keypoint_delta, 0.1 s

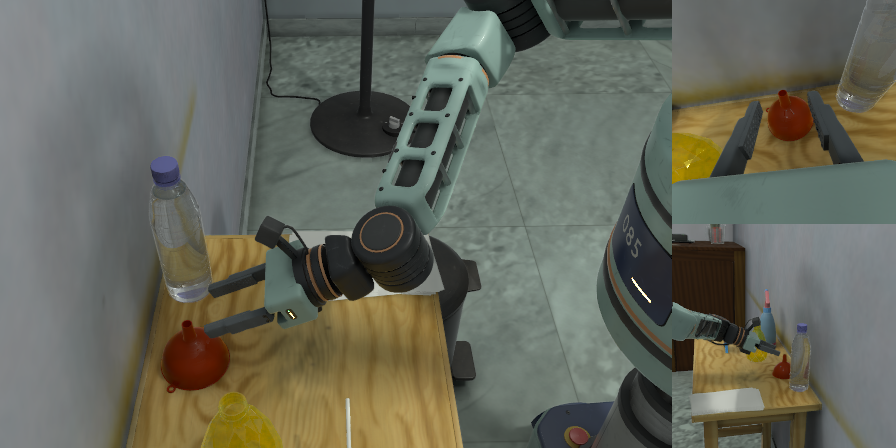R -149 652 530, -91 41 -4, -5 0 100, 50. Camera 748, 0 69 72, 100 0 0

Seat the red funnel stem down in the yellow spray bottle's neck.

R498502500499500519501500479
